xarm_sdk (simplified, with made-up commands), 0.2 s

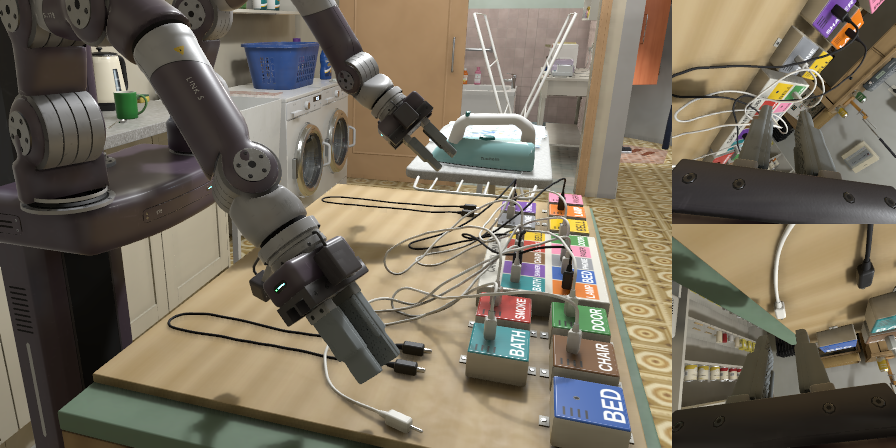R 578 -370 77, 68 -19 -71, 27 96 0, 26. L 554 197 158, 77 -11 -63, 61 43 66, 26. Base. Camera 701 -860 390, -30 90 -32, 95 32 0
right.set_servo_cartesian([578.3, -370.0, 77.3, -179.9, 45.0, 164.6])
right.set_gripper_position(232)
left.set_servo_cartesian([554.5, 196.6, 158.2, 133.6, 23.3, 102.6])
left.set_gripper_position(232)
base.move(0.0, 0.0, 0.0)

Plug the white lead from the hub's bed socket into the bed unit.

right.set_servo_cartesian([579.6, -370.7, 72.4, -179.3, 45.2, 163.0])
left.set_servo_cartesian([552.6, 263.6, 146.9, 142.0, 36.2, 123.1])
base.move(0.1, 0.0, 0.0)
